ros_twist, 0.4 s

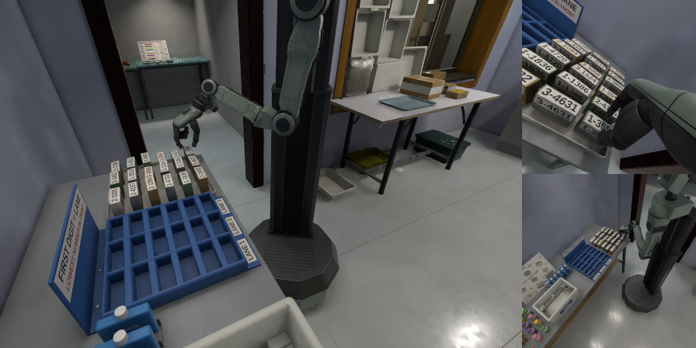R 96 -483 107, 3 -5 -100, 52 -85 6, 21, tips 19 28 149, 20 85 150, 8 52 89, -13 48 80. Base. Camera 1047 -25 587, -84 -12 -54, -13 99 -1

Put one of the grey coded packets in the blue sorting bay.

twist: {linear: {x: 0.001, y: 0.000, z: -0.051}, angular: {x: -0.02, y: -0.01, z: 0.00}}
gripper: {position: 0.021}
thumb: {thumb_x: 0.000, thumb_y: 0.000, thumb_z: 0.000}
index: {index_x: 0.000, index_y: 0.000, index_z: 0.000}
middle: {middle_x: 0.000, middle_y: 0.000, middle_z: 0.000}
ring: {ring_x: 0.000, ring_y: 0.000, ring_z: 0.000}
cmd_vel: {linear: {x: 0.000, y: 0.000}, angular: {z: 0.000}}
